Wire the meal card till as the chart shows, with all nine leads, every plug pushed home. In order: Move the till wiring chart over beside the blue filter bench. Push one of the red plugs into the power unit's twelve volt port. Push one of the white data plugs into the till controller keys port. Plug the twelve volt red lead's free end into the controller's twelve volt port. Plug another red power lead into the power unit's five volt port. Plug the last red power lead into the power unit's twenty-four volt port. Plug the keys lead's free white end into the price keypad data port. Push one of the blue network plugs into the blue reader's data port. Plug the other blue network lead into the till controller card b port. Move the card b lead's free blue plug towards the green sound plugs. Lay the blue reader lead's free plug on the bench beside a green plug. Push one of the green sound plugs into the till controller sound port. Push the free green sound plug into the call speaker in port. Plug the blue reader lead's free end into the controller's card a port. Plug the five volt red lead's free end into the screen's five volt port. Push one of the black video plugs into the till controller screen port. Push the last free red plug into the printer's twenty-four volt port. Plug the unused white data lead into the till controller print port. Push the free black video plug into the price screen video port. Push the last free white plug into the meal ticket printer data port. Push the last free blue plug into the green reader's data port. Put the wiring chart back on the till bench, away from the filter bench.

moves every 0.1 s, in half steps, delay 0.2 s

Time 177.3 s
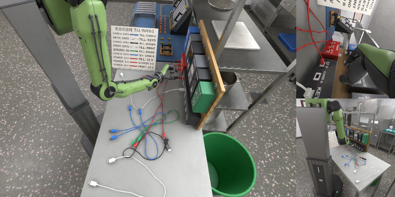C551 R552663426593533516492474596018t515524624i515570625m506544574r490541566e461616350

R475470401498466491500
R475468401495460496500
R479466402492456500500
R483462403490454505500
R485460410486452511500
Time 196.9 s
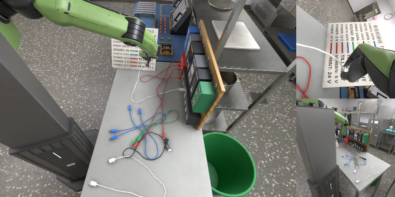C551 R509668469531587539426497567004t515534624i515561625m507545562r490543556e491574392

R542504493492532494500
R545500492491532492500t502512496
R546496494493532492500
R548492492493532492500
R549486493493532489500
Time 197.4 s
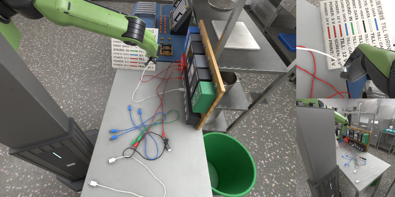C551 R522669466545587521449506586004t515534624i516561625m507545562r490543556e491573392

R548480495494530488500
R548476495497530487500
R548470498498530486500
R546466501500528484500
R544462502501526483500
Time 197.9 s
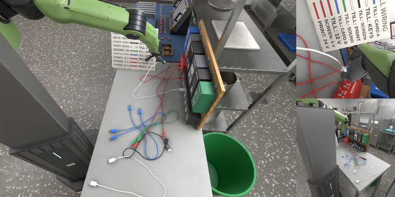C551 R536663464558582502478513597004t515534624i516561625m507545562r490543556e493566396

R546456506504526483500
R545450511505524481500
R543446517509522479500
R542444521509518479500
R545450518508512486500
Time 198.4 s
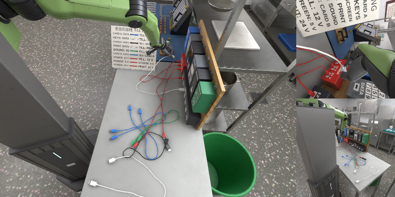C551 R548652465569572492501511599004t515534624i516561625m507545562r490543556e493559402

R544464512508506493500
R529480505
Rt501513496i502487496
Rt501512496i502488496
hold
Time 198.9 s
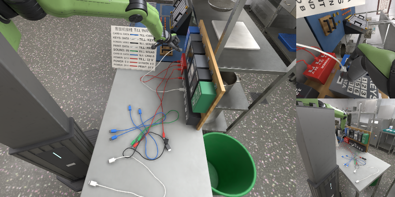C551 R558642469574567490509504599004t515534624i516561625m507545562r490543556e493556406

hold
hold
R511512493502498501500
R520522485503498505500
R520524485503498505500t501513496i502487496
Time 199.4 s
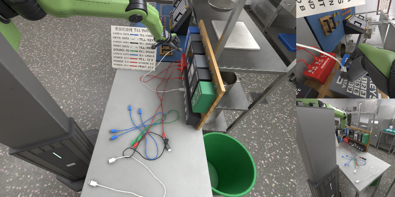C551 R559643469574567491509504600004t515534624i516561625m507545562r490543556e493559404

R518516491t501512496i501488496
R511510496501498498500
R507504501i502488496
R507500501
R508498499
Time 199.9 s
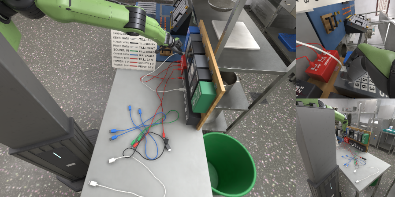C551 R563648466573568493507502600004t515534624i515561625m507545562r490543556e492568400

R507500498503500500500
R507500498
Rt501515495i502486495
Rt501517494i502483494
Rt501520493i503481493
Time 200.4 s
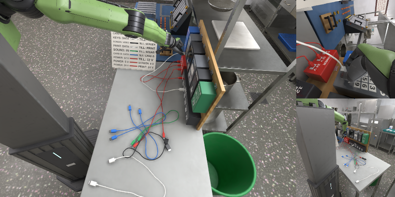C551 R564647466573569494507501600004t516534624i516561625m507545562r490543556e491570400

Rt502522491i504479491
Rt502526489i505475489
R504498498
R505498497
R507500495
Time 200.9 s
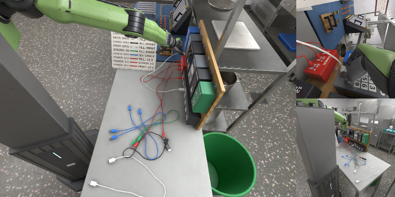C551 R564647466573569494507501600003t516535624i516560625m507545562r490543556e491570400

R508500496
hold
hold
hold
R509500495t502526489i505474488
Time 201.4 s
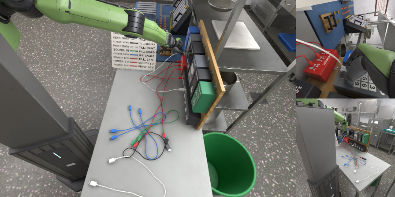C551 R564647466573569495507501600003t516535624i516560625m507545562r490543556e491570400

R512500492t501527488i505473487
R516502490
R516502490
R519502489
R520504488
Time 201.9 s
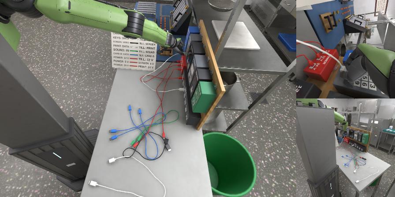C551 R565647466572569495506501600003t516535624i517560625m507545562r490543556e491571400

hold
hold
R520502491t502531486i504469485
R523502490500502497500t502534484i505467483
R522504489t503534483i505466482
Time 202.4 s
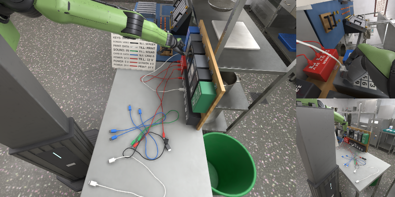C551 R566647465573569495506500600003t516535624i517560625m507545562r490543556e490572400

R520504485t504534483
R523504485i506465481
hold
hold
R523504488500502497500
R526504487
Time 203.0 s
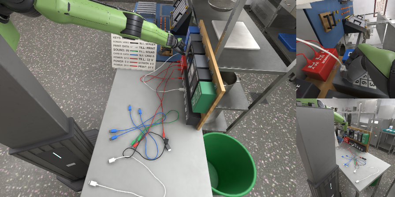C551 R566647465573568496505500600002t517536623i517561625m507545562r490543556e490573400

R526506487
R526506487
R526506487
R523506488t501526489i504473488
R508504496498502499500t500509497i501490497
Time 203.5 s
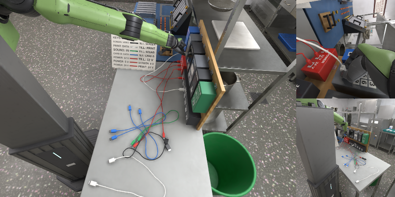C551 R567647465573568497505499600002t518536623i517560625m507545562r490543556e490574400

R492504504497502500500t500499500i500501500
R492504504499500502500t500498500i500502500
R494502501500500503500t501497500i501503500
R493498502t501497500i501503500
R493498505t499494500i500504500m500499505r500498504
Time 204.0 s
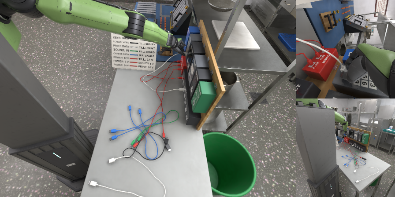C551 R566648465572569495506501600006t517533624i516563626m507545562r490543556e491571399

Ri499502500m500498507r500497506
Rt498497501m500499508r500498508
R501500498i499500500m500500506
Rm499500505r500500504
R501494496t499500500m499500502
